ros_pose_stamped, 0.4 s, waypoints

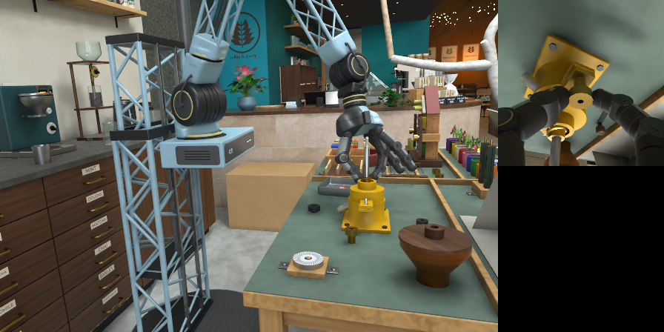R 569 -124 107, 16 -27 -95, 92 40 4, 21, tips 0 -24 175, 30 108 169, 0 20 178, -30 109 169. Camera 544 -1109 349, -28 94 -21, 96 27 -6
pose: {position: {x: 0.5691, y: -0.1239, z: 0.1068}, orientation: {x: 0.544, y: 0.824, z: -0.069, w: 0.143}}
gripper: {position: 0.0208}
thumb: {thumb_x: 0.0000, thumb_y: -0.0237, thumb_z: 0.1753}
index: {index_x: 0.0303, index_y: 0.1085, index_z: 0.1690}
middle: {middle_x: 0.0000, middle_y: 0.0205, middle_z: 0.1775}
ring: {ring_x: -0.0303, ring_y: 0.1087, ring_z: 0.1690}

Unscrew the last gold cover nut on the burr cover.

pose: {position: {x: 0.5681, y: -0.1248, z: 0.1078}, orientation: {x: 0.306, y: 0.939, z: -0.030, w: 0.156}}
gripper: {position: 0.0059}
thumb: {thumb_x: 0.0000, thumb_y: -0.0055, thumb_z: 0.1680}
index: {index_x: 0.0303, index_y: 0.0972, index_z: 0.1750}
middle: {middle_x: 0.0000, middle_y: -0.0066, middle_z: 0.1651}
ring: {ring_x: -0.0303, ring_y: 0.0975, ring_z: 0.1750}
